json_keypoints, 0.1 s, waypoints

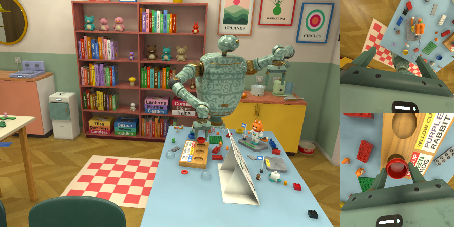R 518 -326 855, 0 0 -100, 0 -100 0, 59. L 482 185 1202, 0 0 -100, 0 -100 0, 110. Base. Camera 2045 -924 1590, -92 23 -33, 24 97 2
{"right": {"points": [518.3, -326.1, 975.2, 518.2, -287.0, 855.1, 518.3, -365.5, 855.2]}, "left": {"points": [482.0, 184.6, 1321.9, 482.1, 119.5, 1201.9, 482.1, 249.5, 1201.9]}, "base": [0.0, 0.0, 0.000]}

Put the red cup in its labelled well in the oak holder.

{"right": {"points": [517.5, -327.6, 964.5, 517.4, -289.6, 844.7, 517.6, -364.6, 844.4]}, "left": {"points": [482.1, 185.1, 1322.1, 482.1, 120.1, 1202.2, 481.9, 250.1, 1202.1]}, "base": [-0.1, 0.1, 0.000]}
